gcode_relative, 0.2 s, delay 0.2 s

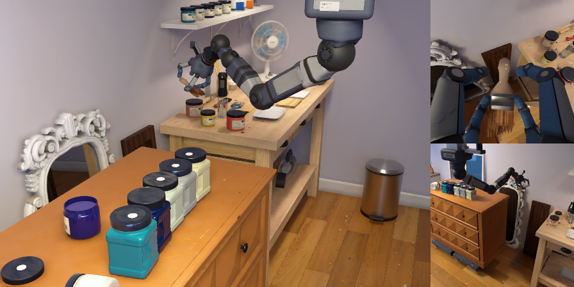R 367 585 321, 40 63 -67, 35 -78 -53, 70, tips 0 -43 146, 43 0 147, 0 43 146, -43 0 146. Base. Camera -1453 -72 775, 90 27 -35, 29 -96 0

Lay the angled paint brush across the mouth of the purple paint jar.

G91 G1 X0.0 Y0.0 Z0.0 A0.0 B0.0 C0.0 S55.6
M100 (ring) -0.3 0.9 0.4
M100 (base) -6.3 0.0 0.3
